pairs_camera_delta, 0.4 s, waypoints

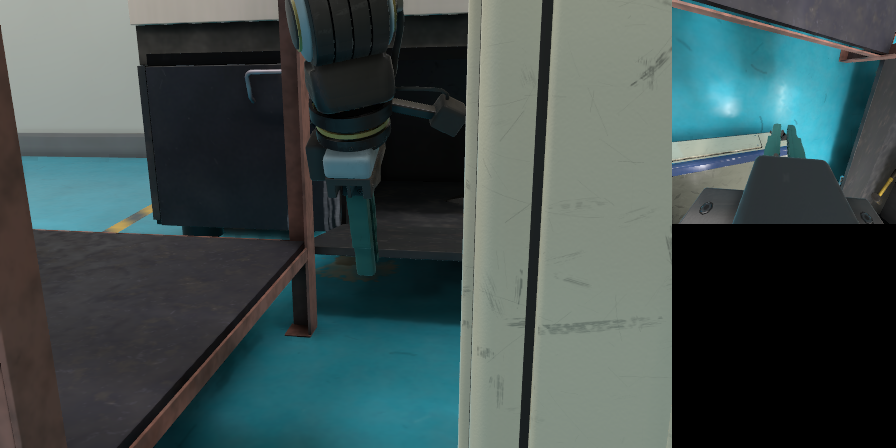R 31 32 653, 11 79 60, 20 -61 77, 8. Camera 462, -3 -96 -27

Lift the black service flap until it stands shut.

position x=+17 y=+15 z=+100 rotation rx=+13.4 ry=-0.1 rz=-3.0 grip=-8
